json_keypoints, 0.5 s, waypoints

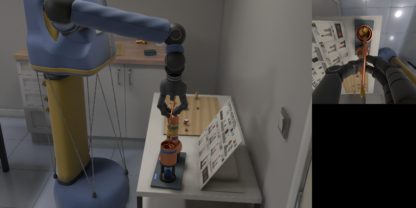R 741 -558 318, -8 26 -96, -98 -17 4, 3, tips 0 -13 176, 15 13 178, -15 13 177. Base. Camera 1086 -1845 994, -28 86 -43, 95 32 2
{"arm": {"points": [751.1, -588.5, 433.9, 752.3, -555.8, 317.9, 729.6, -559.7, 318.8], "thumb": [0.0, -12.8, 175.7], "index": [15.2, 12.7, 177.7], "middle": [-15.2, 13.0, 177.4]}, "base": [0.0, 0.0, 0.000]}

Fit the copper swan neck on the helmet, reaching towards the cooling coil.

{"arm": {"points": [750.7, -588.9, 418.9, 750.8, -557.0, 302.8, 731.1, -560.3, 303.6], "thumb": [0.0, 8.1, 165.4], "index": [15.2, -5.2, 169.7], "middle": [-15.2, -3.9, 170.3]}}
